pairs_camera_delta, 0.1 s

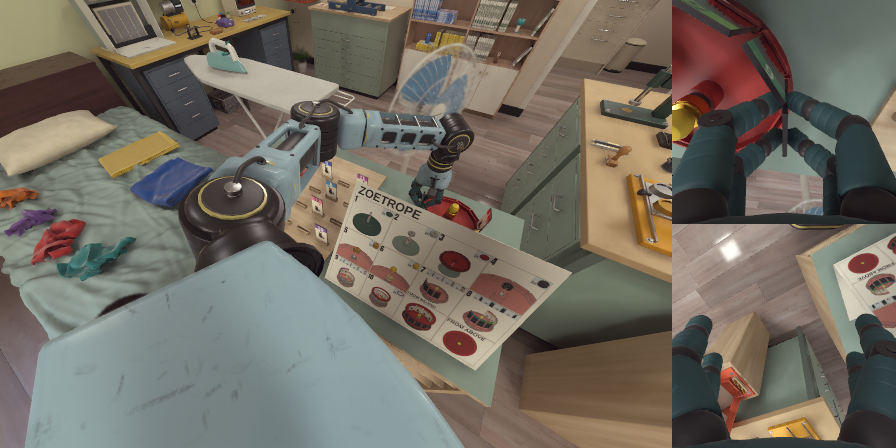R 424 212 177, 0 59 81, -52 -69 50, 112, tips 19 -66 131, 19 66 131, -19 66 131, -19 -66 131. L 262 -72 676, 2 57 82, -93 -29 22, 0, tips 18 8 130, 19 -7 131, -19 -7 131, -19 8 131. Base. Head 59 54. Camera 624, 0 -59 -81

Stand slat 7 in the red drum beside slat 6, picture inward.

R: position x=+0 y=+0 z=+0 | L: position x=-2 y=+3 z=-1 rotation rx=-0.3 ry=-1.3 rz=-1.6 grip=+3 thumb thumb_x=+0 thumb_y=+3 thumb_z=+0 index index_x=+0 index_y=-3 index_z=+0 middle middle_x=+0 middle_y=-3 middle_z=+0 ring ring_x=+0 ring_y=+3 ring_z=+0 | base forward=+0 left=+0 turn_left=+0.0 | head pan=-0.1 tilt=-0.1
